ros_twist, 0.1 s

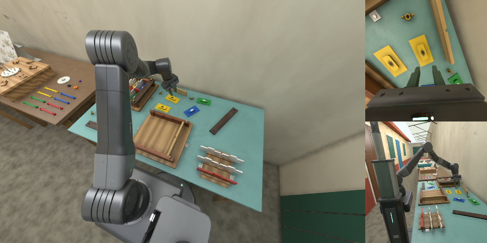R 163 -659 98, -10 -18 -98, -43 -88 20, 31. Base. Head -68 56. Camera -144 -69 710, 21 -52 -83, -93 -37 0

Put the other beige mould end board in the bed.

twist: {linear: {x: 0.107, y: -0.210, z: -0.023}, angular: {x: -0.09, y: 0.05, z: 0.65}}
gripper: {position: 0.031}
cmd_vel: {linear: {x: 0.000, y: 0.000}, angular: {z: 0.00}}
head: {pan: 0.00, tilt: 0.00}
